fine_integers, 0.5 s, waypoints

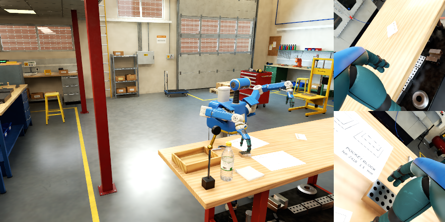R 559 -546 55, 2 -1 -100, 92 -38 2, 85, tips 15 -3 125, 21 97 126, 4 97 125. L 352 508 175, 0 0 -100, -77 64 0, 96, tips 15 12 123, 21 -106 124, 4 -106 125. Base. Camera 1472 -1964 798, -77 58 -28, 60 80 0
55863,-54563,5477,25998,17359,146,8471,1488,-307,12465,2133,9673,12560,399,9654,12545,35240,50815,17489,-13253,28470,-24,9600,1516,1197,12310,2119,-10566,12424,411,-10619,12530,0,0,0

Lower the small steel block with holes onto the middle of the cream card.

57335,-56224,3246,25909,17664,150,5567,1500,1175,12484,2127,8030,12576,402,7851,12555,35235,50835,17482,-13255,28474,-38,9600,1516,1197,12310,2121,-10566,12424,411,-10619,12530,13,-5,0
